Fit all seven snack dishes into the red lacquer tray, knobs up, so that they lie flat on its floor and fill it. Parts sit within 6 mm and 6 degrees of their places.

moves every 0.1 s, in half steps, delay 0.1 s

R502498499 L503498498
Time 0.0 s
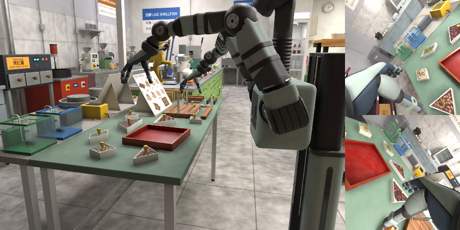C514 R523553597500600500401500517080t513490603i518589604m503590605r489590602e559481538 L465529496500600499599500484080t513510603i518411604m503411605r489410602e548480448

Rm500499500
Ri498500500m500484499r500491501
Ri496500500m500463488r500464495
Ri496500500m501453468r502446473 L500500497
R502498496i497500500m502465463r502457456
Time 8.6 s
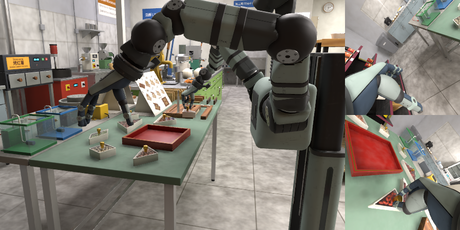C514 R517573601500600500401500488005t513526604i514551606m505537555r492534550e553489558 L463539388500600500600500493080t513510603i518411604m503411605r489410602e555496379

R417488454500464500500
R416496452500464500500m500501498r500501498
R414498451500464500500
R417498451500466503500
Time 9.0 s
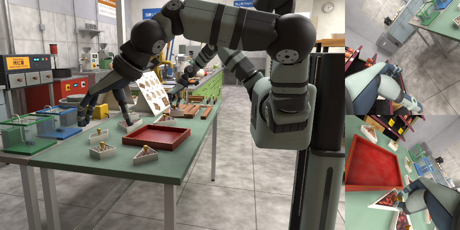C514 R498571590500600500408501462005t513526604i514551606m505537553r491535548e550491556 L462540388500600500600500493080t513510603i518411604m503411605r489410602e555496379

R419500452500466503500e480530523
R420504454498468501500r500501499e477538529
R433518461498476501500e471544521
R455532472501488502500e472538510
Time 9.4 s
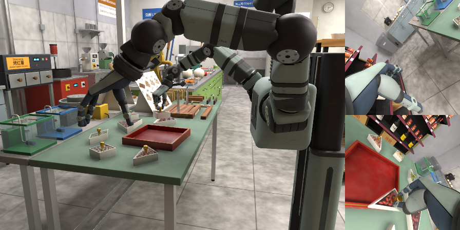C514 R481572580500600500420500440005t513526604i514551606m505538553r491536547e545498560 L463539388500600500600500493080t513510603i518411604m503411605r489410602e555496379

R478534485501496502500e480528503
R496524495
R503512500498500501500
hold
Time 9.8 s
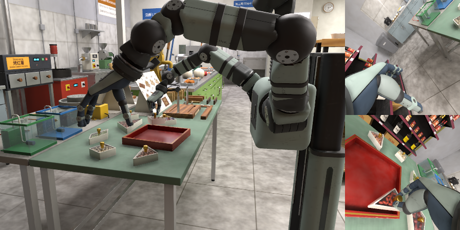C514 R476579578500600501422500438005t513526604i513551606m505538553r491536547e540503561 L463539388500600500600500493080t513510603i518411604m503411605r489410602e555496379

hold
hold
R503498500
R504502502500500503500
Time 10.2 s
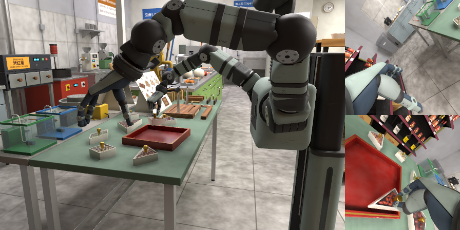C514 R476579578500600500422500437005t513526604i513551606m505538553r491536547e540504562 L463539388500600500600500493080t513510603i518411604m503411605r489410602e555496379

R507506505
R507508505500502503500
R504508502
R503510500
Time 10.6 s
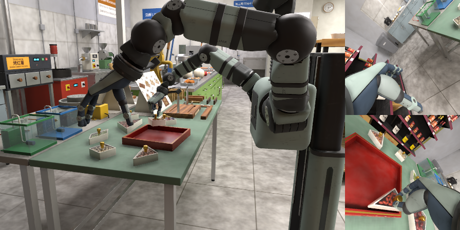C514 R476581578498600500421498438005t513526604i513551606m505538553r491536547e540504562 L463539388500600500600500493080t513510603i518411604m503411605r489410602e555496379

R502510499
R500510500
R503508500t502511497
R504508502
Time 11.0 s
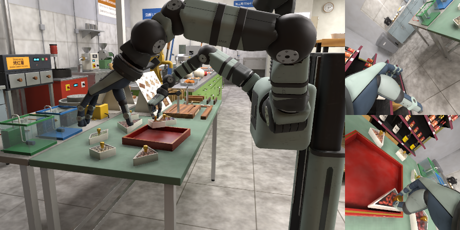C514 R476583578498600500421498438005t513526604i514551606m505538553r491536547e539505562 L463539388500600500600500493080t513510603i518411604m503411605r489410602e555496379

R504508502
R504508502
R504508502
R504508502
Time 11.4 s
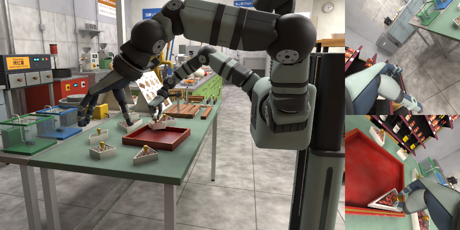C514 R477585579498600500421498438005t514526604i514551606m505538553r491536547e539506562 L463539388500600500600500493080t513510603i518411604m503411605r489410602e555496379

R503508500
R503508500
R504510502
R504510502
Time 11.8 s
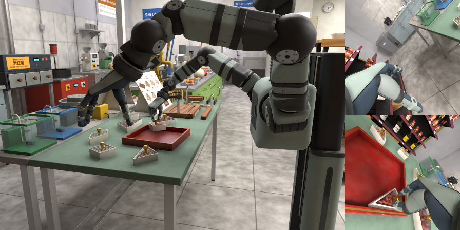C514 R477588579498600500422498438005t514526604i514551606m505538553r491536547e538507562 L463539388500600500600500493080t513510603i518411604m503411605r489410602e555496379

R503508500
R501506502
R501504502
R503502500
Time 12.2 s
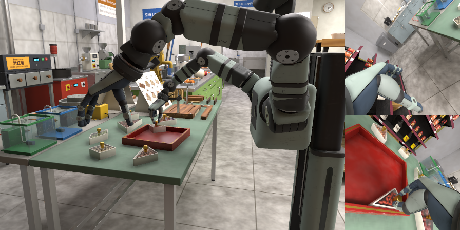C514 R477590579498600500421498438005t514526604i514551606m505538553r491536547e538508563 L463539388500600500600500493080t513510603i518411604m503411605r489410602e555496379

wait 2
Rt501508498i501492498
Rt500502499i500498499
Rt500499500i500501500
hold
Rt500499500
Rt500499500i500501500
Rt500496500i500503500
Rt500495500i499506499m500500502r500499503
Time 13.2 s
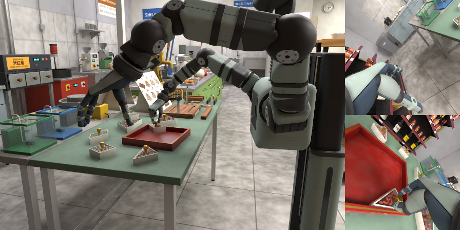C514 R477590579498600500421498438008t513525604i513554606m505538553r491536547e538508563 L463539388500600500600500493080t513510603i518411604m503411605r489410602e555496379

Rt500496500i499504499m500499506r500498505
Rt500499500m500499507r500498506
R503496500t500499500i500501500m500499506r500499505
R503488500t500496500i500504500m500500504r500500504
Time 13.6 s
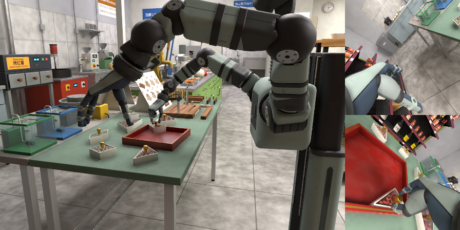C514 R477590579498600500421498438014t513520604i513559605m505537558r492534551e538508563 L463539388500600500600500493080t513510603i518411604m503411605r489410602e555496379

R502476499t500495500i500505500m500500502
R501460489m500500502
R500452472
R499462442500504500500
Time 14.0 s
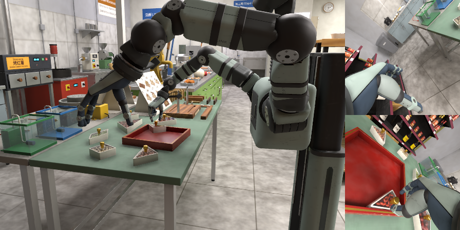C514 R477585578498600500421498438020t513516604i513563605m505536562r491534555e539505561 L463539389500600500600500493080t513510603i518411604m503411605r489410602e555496379

R498480414502508499500t500499500
R497492400502510499500
R497498397499512498500
R498500402499512498500
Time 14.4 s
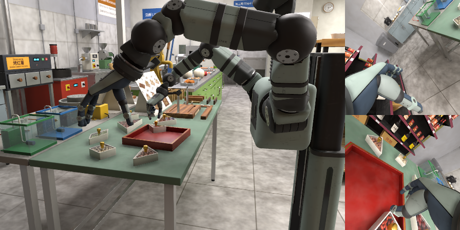C514 R476580561498600500418499442022t513515604i513564605m505536562r491534555e540497546 L463539388500600500600500493080t513510603i518411604m503411605r489410602e555496379

R498500402500512500500
R497500403500512500500e521480440
R497500400500512500500e529474459
R498498402500510500500e528476470
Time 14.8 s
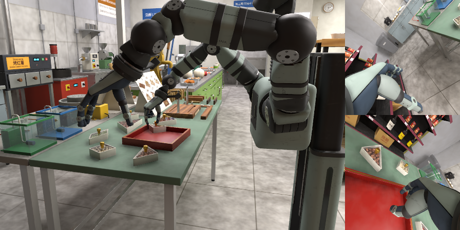C514 R474580540499600500413499450022t513515604i513564605m505536562r491534555e543493529 L463540388500600500600500493080t513510603i518411604m503411605r489410602e555496379

R498498402500510500500e524482476
R497498400500512500500e519486479
R495498401499512498500e513492482
R495500401500512500500e506498485
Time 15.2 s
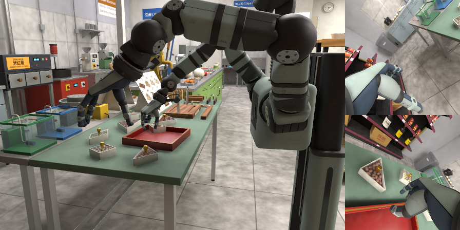C514 R473580518499600500410500457022t513515604i513564605m505536562r491534555e549488524 L463539388500600500600500493080t513510603i518411604m503411605r489410602e555496379

R498502404500512500500e498504488
R498508417500508500500e489512493
R499516437500504500500e480518498
R500520464e480516501
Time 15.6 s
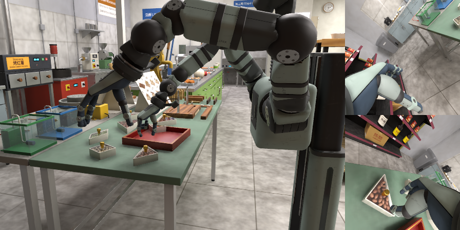C514 R472581497500600500406500465022t513515604i513564605m505536562r491534555e549489521 L463540388500600500600500493080t513510603i518411604m503411605r489410602e555496379

R503518488e485512504
R503508498
hold
hold
